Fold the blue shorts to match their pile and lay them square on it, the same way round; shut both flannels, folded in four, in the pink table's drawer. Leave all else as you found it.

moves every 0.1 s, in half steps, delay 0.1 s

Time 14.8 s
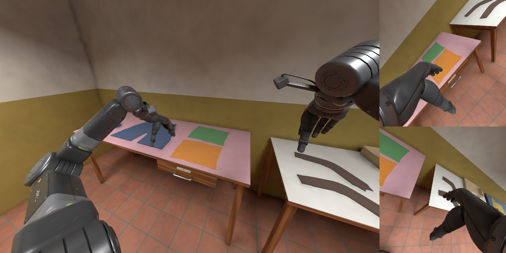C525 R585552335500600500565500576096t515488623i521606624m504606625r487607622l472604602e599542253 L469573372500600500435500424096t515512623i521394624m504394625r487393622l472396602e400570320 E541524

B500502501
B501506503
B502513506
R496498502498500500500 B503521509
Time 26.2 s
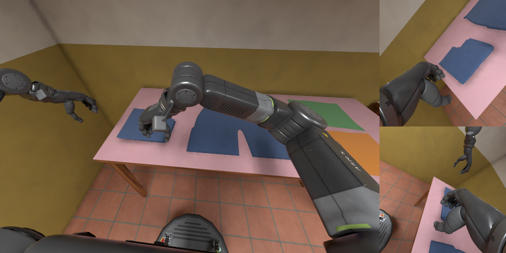C547 R471587314500600500403500525052t515514624i521580626m504581625r488581622l472583610e568564310 L388595354500600500458500409052t515487624i521420626m504419625r488419622l472417609e366545256 E506546

R470534455500464500500 L501524518502508500500
R468534455498464500500 L501522518500508500500
R468534455500466502500 L501522520500508500500
R468534455500466502500 L501522520500508500500
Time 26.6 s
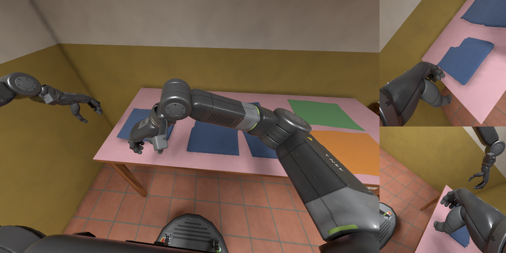C547 R464594305500600500400500500052t515514624i521580626m504581625r488581622l472583610e563569310 L387600358500600500453500412052t515487624i521420626m504419625r488419622l472417609e369541262 E506546

R470536455500466500500 L499524518502508500500
R468536455500464500500e464506502 L501522520502508500500
R468534455500464500500e468484505 L499522518500508500500
R468534455500464500500e466470508 L501522520500508502500
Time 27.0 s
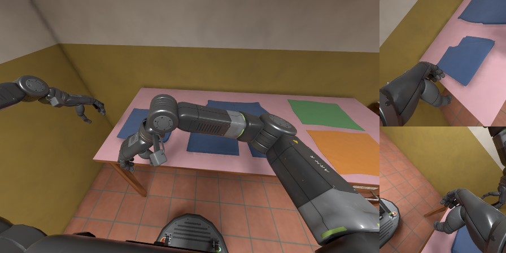C547 R457602295500600500404500472052t515514624i521580626m504581625r488581622l472583610e557571309 L386606363500600500447500415052t515487624i521420626m504419625r488419622l472417609e371539268 E506546

R468534453500464500500e464466508 L501524518500508500500
R470534455500466502500e456486502 L501522518502510500500
R468534455500466502500e450510496 L501522518502510500500
R468534455500464500500e446522493 L501522520500508500500
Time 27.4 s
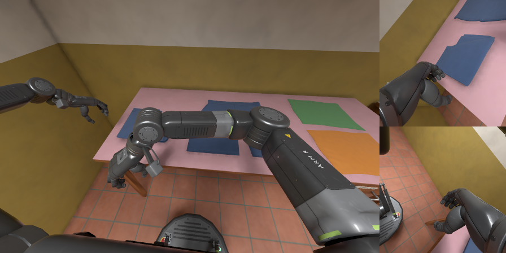C547 R452609287500600500412500452052t515514624i521580626m504581625r488581622l472583610e549567309 L386610367500600500442500418052t515487624i521420626m504419625r488419622l472417609e374541274 E506546

R472530459500468500500e450520492 L501520516500506500500
R476526465500472500500 L501516514500506500500
R483520471500480500500 L500512510500506502500
R487512479500486500500 L502508506
